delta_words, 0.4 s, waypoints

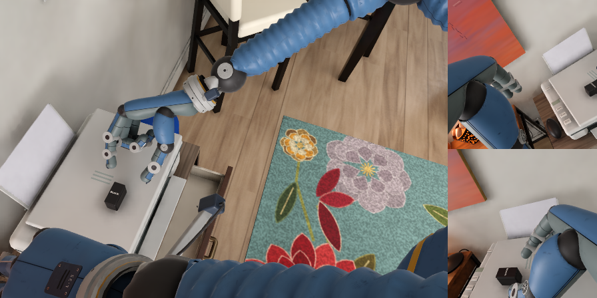R -137 760 390, -28 64 -72, -93 0 36, 38, tips 26 30 197, 27 119 200, 11 70 119, -18 64 106. L -136 588 98, 0 100 0, 96 0 -29, 154, tips 26 17 196, 37 -167 198, 7 -168 200, -22 -169 194. Camera 1701, 10 86 51, 99 -11 0

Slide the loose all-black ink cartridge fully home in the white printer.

R left 13 down 3 away 7 ccw 4 open 1t500500500i500500500m500500500r500500500 L right 0 tipaway 0
